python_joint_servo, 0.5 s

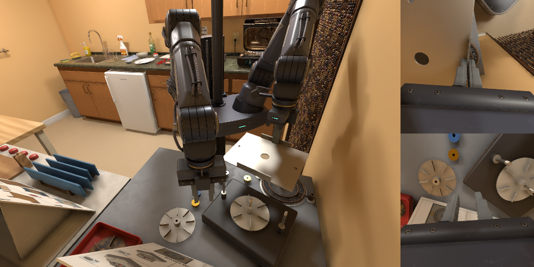R joints -19 48 -33 73 4 62 3, 578 -232 129, 1 0 -100, 16 99 0, 28. L joints -24 36 3 93 -22 62 77, 459 47 173, -1 1 -100, -62 79 1, 3. Torso joints 569. Base. Camera 884 -286 539, -82 15 -56, 22 97 -6
right.servo_j([-0.325, 0.844, -0.570, 1.271, 0.078, 1.077, 0.054])
right.gripper.move(0.028)
left.servo_j([-0.414, 0.636, 0.053, 1.619, -0.392, 1.090, 1.345])
left.gripper.move(0.003)
torso.move(0.569)
base.move(0.000, 0.000, 0.000)

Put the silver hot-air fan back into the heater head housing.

right.servo_j([-0.220, 0.900, -0.701, 1.338, 0.236, 0.951, 0.475])
left.servo_j([-0.451, 0.928, 0.088, 1.154, -0.393, 1.254, 1.326])
left.gripper.move(0.000)
